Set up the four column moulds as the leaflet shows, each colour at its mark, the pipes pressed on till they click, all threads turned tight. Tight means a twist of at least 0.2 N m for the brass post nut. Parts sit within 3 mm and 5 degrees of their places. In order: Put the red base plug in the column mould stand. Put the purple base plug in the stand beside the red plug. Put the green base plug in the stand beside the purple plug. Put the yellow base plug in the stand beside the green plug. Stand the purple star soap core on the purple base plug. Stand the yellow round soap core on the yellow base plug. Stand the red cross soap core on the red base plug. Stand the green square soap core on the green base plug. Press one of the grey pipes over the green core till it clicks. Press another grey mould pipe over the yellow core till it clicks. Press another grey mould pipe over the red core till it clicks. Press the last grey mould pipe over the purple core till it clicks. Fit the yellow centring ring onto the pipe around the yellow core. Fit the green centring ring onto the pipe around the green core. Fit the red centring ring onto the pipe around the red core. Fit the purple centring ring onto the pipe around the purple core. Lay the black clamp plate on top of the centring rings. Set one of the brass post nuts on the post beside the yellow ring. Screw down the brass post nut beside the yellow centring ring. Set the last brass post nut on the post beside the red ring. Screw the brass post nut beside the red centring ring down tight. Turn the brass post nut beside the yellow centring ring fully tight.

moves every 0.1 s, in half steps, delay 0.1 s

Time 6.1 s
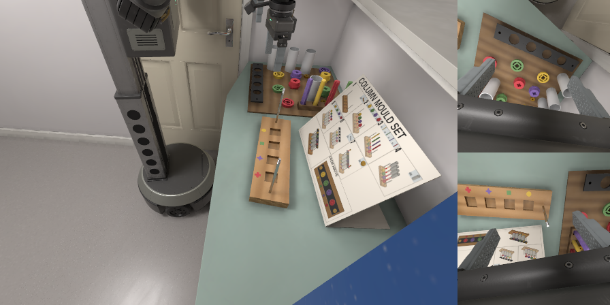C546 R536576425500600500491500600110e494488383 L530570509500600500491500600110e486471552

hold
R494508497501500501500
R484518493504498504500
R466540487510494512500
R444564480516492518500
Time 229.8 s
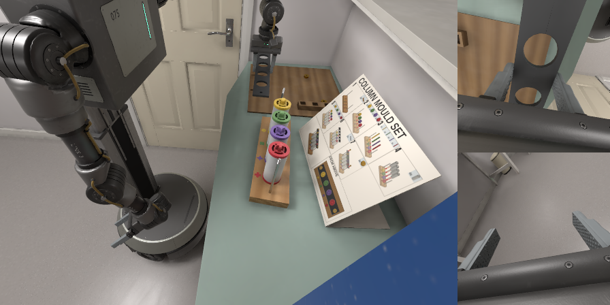C546 R389722344418537455470539587110e410640352 L537604457500600501401500515057e519514514

L501466371
L505474370499504499500
L509480368
L513486367500504500500
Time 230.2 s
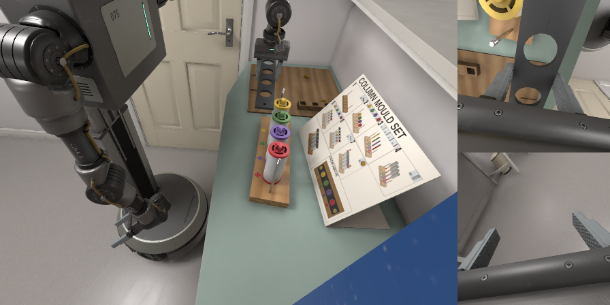C546 R389722344418537455470539587110e410640352 L538600434500600501402500517057e522511489

L516494367
L519500366499502499500
L520504371499502499500
L521506382
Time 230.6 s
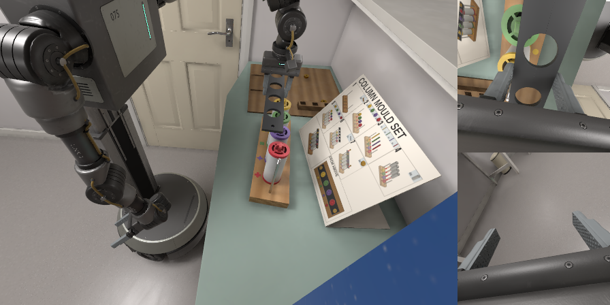C546 R389722344418537455470539587110e410640352 L542599407500600501402499519057e519513461

L518510396499502499500
L515514429
L510516460
L505510486
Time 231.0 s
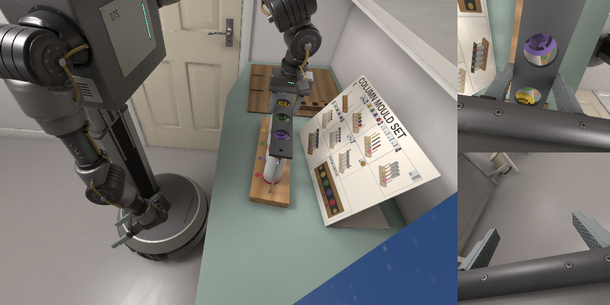C546 R389722344418537455470538587110e410640352 L544602390500600501402500520057e513519443

hold
hold
hold
hold
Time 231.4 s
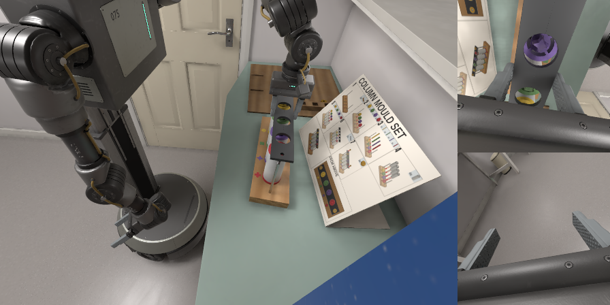C546 R389722344418537455470539587110e410640352 L545603390500600500402500520057e513519442

L500500500
L500504500500502500500
L499506501
L497508500
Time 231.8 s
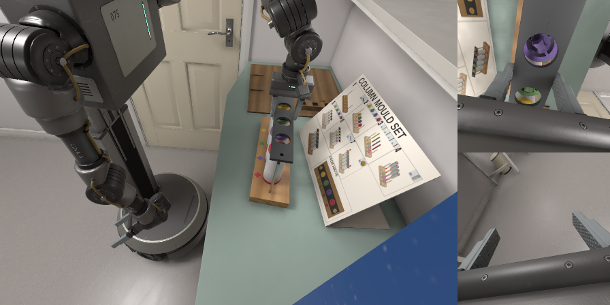C546 R389722344418537455470539587110e410640352 L545603390500600500402500521057e513519442

L497508500501500501500
L499510499
L500510500
L500510500
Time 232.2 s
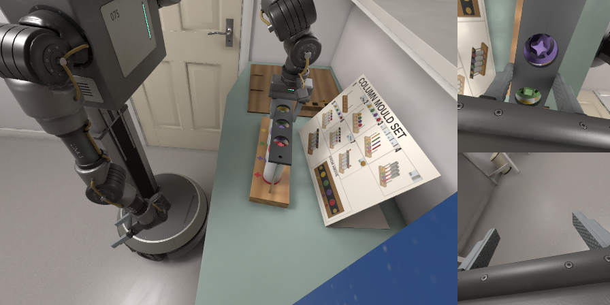C546 R389722344418537455470539587110e410640352 L544606389500600501402499521057e513521441

L500510500
L500510500
L500510500
L500510500
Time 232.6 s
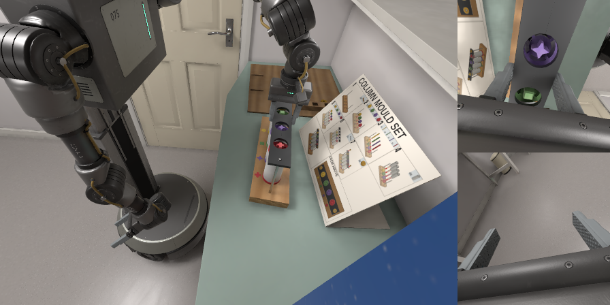C546 R389722344418537455470539587110e410640352 L544608389500600501402499521057e514522441

L500510500
L499510501
L499508501
L499506501
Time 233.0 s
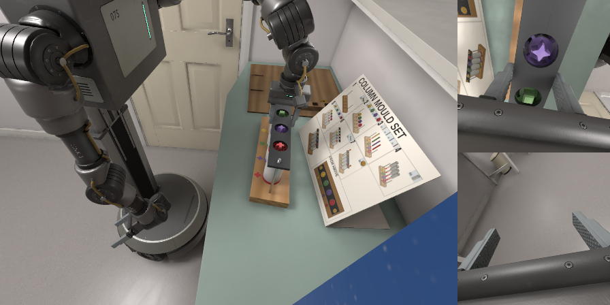C546 R389722344418537455470539587110e410640352 L544610390500600501402499521057e514524441

L500504500
hold
hold
hold
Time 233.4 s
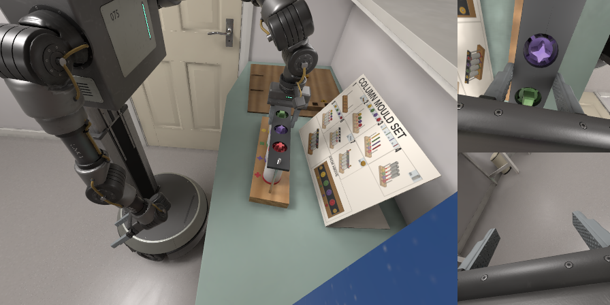C546 R389722344418537455470539587110e410640352 L544611390499600501402499521057e514524441

hold
L500500500500500500510
L500500500500500500509
hold
hold
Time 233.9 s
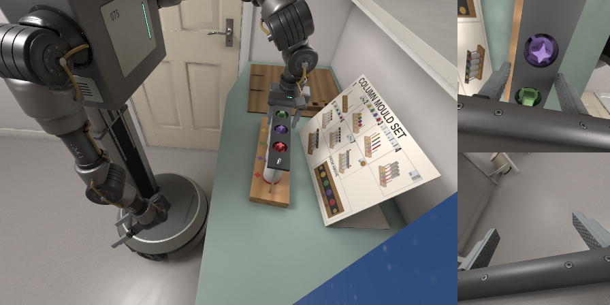C546 R389722344418537455470539587110e410640352 L544611390499600501402499521066e514524441

hold
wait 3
L500486500
L500472500
L497450500
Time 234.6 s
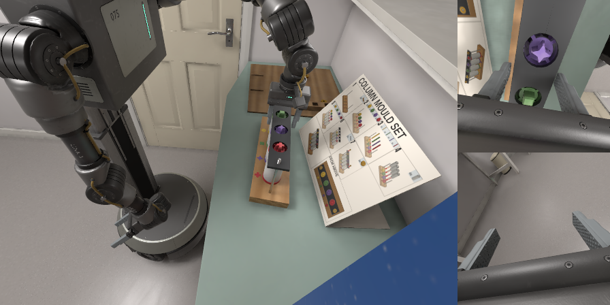C546 R389722344418537455470539587110e410640352 L545608389500600501402499521066e514523441

L497436500
L500440500
L500460500
L500482500
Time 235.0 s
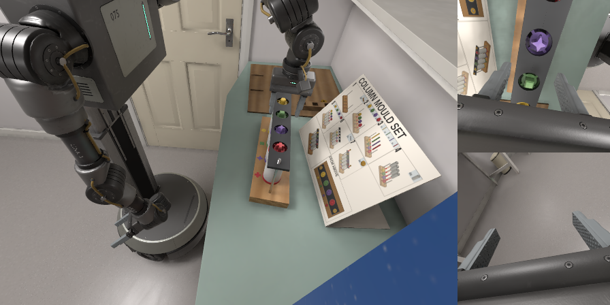C546 R389722344418537455470539587110e410640352 L544598390500600501402499521066e511516441

hold
hold
hold
hold
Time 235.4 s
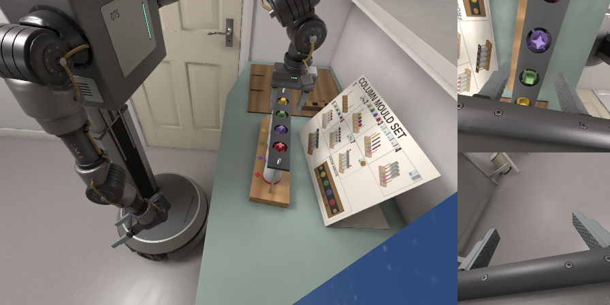C546 R389722344418537455470539587110e410640352 L544596389500600501402499521066e511515441

B503500495
B513500482
R500500500 L501500499 B526499463
L505504494 B537498447
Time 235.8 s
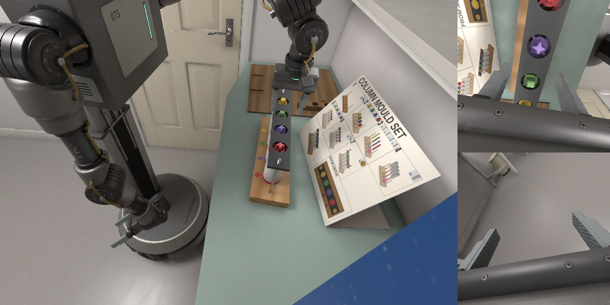C546 R389722345416537460475539588110e412640350 L546596382500600500403500526066e517515434

B542498441
B541498445
B533499454
B521499470
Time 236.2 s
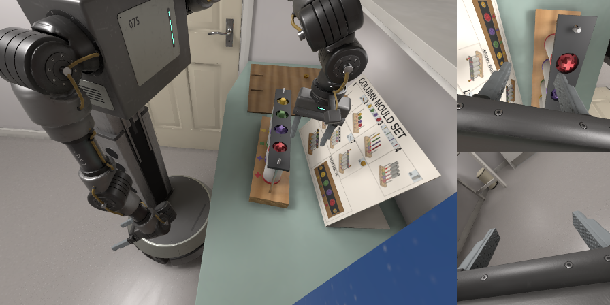C546 R393722343411536474489538592110e415640345 L555597353499600501409499541066e533515411

B508500488
L496494507
hold
hold
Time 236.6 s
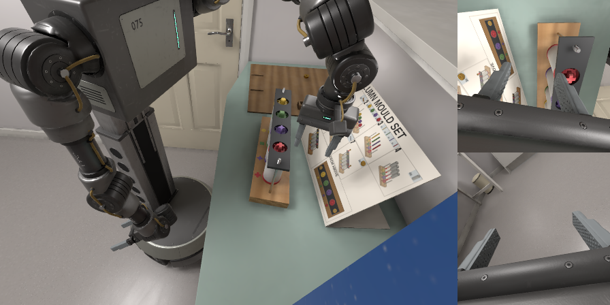C546 R393722343410537476491539592110e415640345 L554596350500600501410500543066e534515408

hold
hold
hold
hold
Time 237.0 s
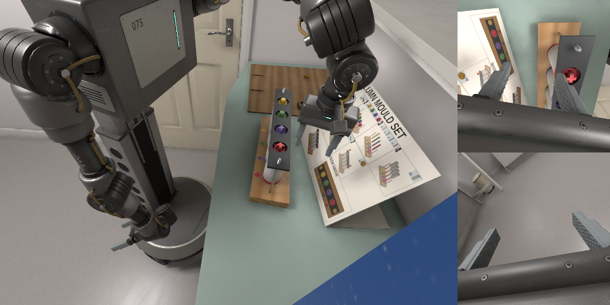C546 R393722343410537476491539592110e415640345 L555596350500600501410499543066e534515408

L500492514
L502486530500498500500e518470536
L505482562499494501500e542460572
L505480593496490502500e560460606
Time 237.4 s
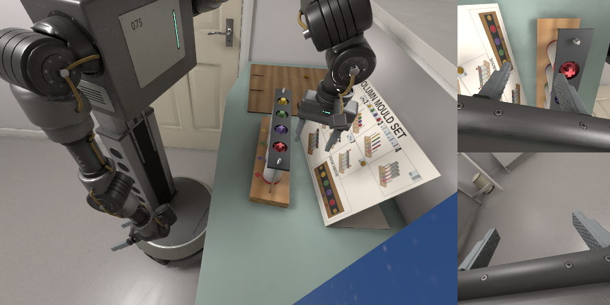C546 R393722343410537476491538592110e416640345 L555594356500600501409499541066e538510415

L508480620496486502500e570470632
L508482631494484503497e563478643
L507486636494484503500
L507486636494482503496
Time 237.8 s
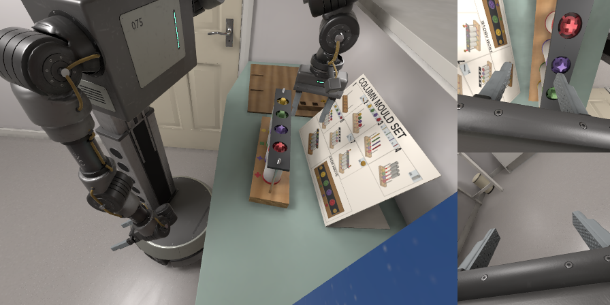C546 R393722343410537476491539592110e415640345 L556591382499600496405500532063e552506444

L507488636496480502500
L507492636494478503496
L508500637494478503500
L511508637494476503497
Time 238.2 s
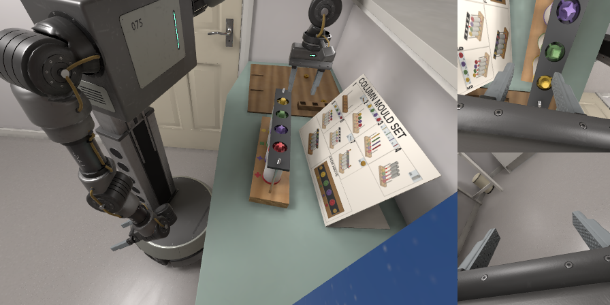C546 R393722343410537476491539592110e415640345 L558589409499600491401500517056e556506475

L511520634493476502500e489526646
L508532631493476502497e479534645
L508546626494476500500
L509560619494474500497
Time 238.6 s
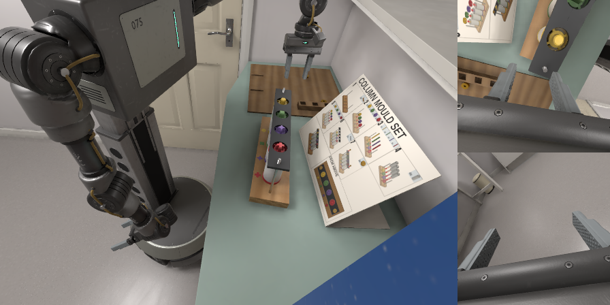C546 R393722343410537476491539592110e416640345 L560595436500599486400500500050e553514505

L512576610493474499500
L516586603492474500497
L523586601493474499500
L531580601493474499500
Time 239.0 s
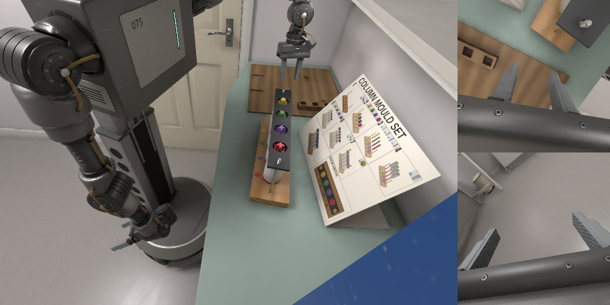C546 R393722343410537476491539592110e416640345 L563612458503598481402499482044e544530528

L543570606494474497500
L553560607493476496500
L561552610493476496500e442534558
L568544611493476496497
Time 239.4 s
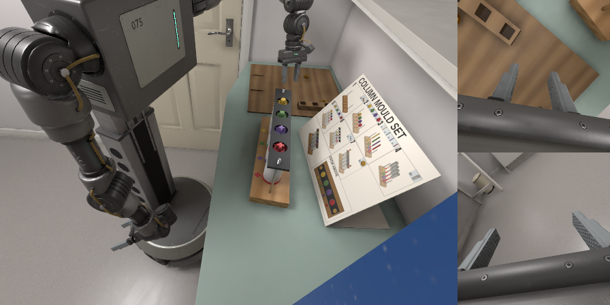C546 R393722343410537476491539592110e416640345 L574625480508597477407499465044e532540542

L574536608493476496500
L577530608496478496500
L579526608496480496500
L582526608496480496500
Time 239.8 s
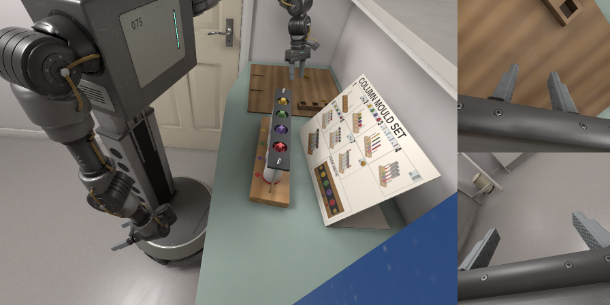C546 R393722343410537476491539592110e416640345 L589632503514596474413499450044e527544546

L582526608496482496500
L582526605496484496500
L576526597497486494500
L567526583498488496500
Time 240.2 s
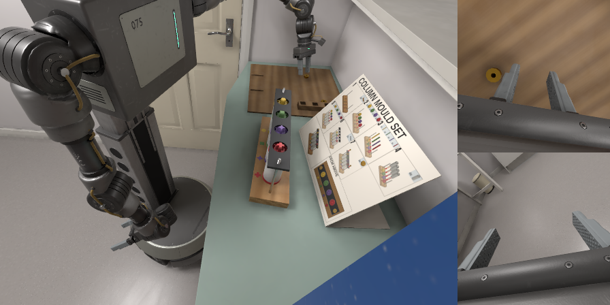C546 R393722343410537476491539592110e416640345 L605638525519594473420499441041e533546541

L548524557500492497500
L531520532
L516510509499498499500
hold
